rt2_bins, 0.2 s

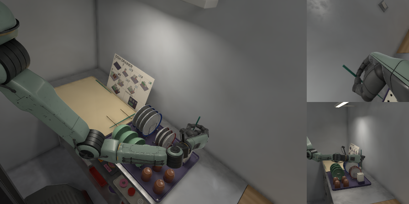R 736 -350 1081, 70 70 -16, 70 -71 -6, 0, tips 23 45 129, 26 64 131, 8 53 80, -13 50 71. Base. Camera 60 -622 1729, 59 51 -63, 74 -65 16

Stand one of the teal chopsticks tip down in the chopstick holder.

0 126 125 123 128 128 128 255 128 128 128 128 128 128 128 128 128 128 128 128 128 128 128
